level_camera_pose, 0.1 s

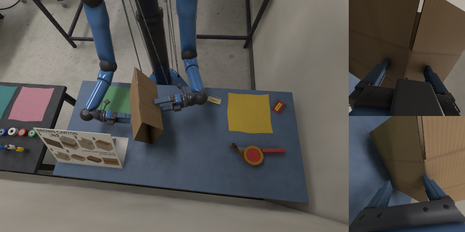R -329 931 328, 94 34 -2, 34 -94 0, 78. L -133 814 358, -99 2 -17, -2 -100 0, 94. Base. Camera 1067, -6 94 34, 100 6 0
R418733332594534498534406500078 L467704339401502483498400500094 B500500500

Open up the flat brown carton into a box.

R418733332594534498534406500079 L466704339401501484499400500094
